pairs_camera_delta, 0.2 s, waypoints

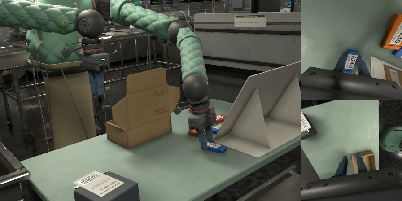R -173 -34 1068, 5 95 30, -64 -19 74, 26. L 199 151 1155, 23 93 27, 60 -36 71, 32. Base. Camera 504, -6 -96 -28

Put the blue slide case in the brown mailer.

R: rotation rx=-0.1 ry=+0.3 rz=-0.1 | L: position x=-1 y=-10 z=-3 rotation rx=+0.0 ry=+0.3 rz=-0.8 grip=-3 | base forward=+0 left=+0 turn_left=+0.0
